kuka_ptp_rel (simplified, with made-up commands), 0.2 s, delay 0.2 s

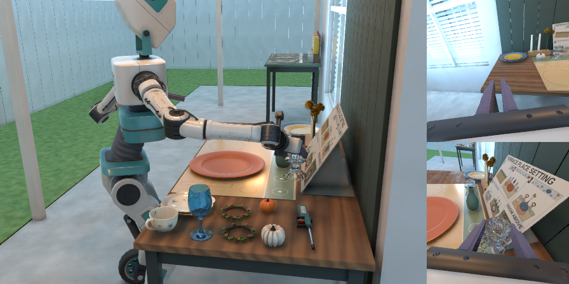R joints 20 77 -19 62 -43 66 -80, 529 -528 160, 64 58 -50, 67 -75 0, 61. L joints -42 18 66 122 -73 60 -57, 326 482 180, 94 -22 -27, -23 -97 0, 16. Torso joints 332. Base. Camera -148 -1844 679, 26 92 -31, 96 -28 -3

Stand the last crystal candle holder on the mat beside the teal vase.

R: PTP_REL {A1 5.23, A2 -5.29, A3 -2.82, A4 -0.76, A5 -4.04, A6 4.56, A7 -2.14}
R: GRIP(50.8)
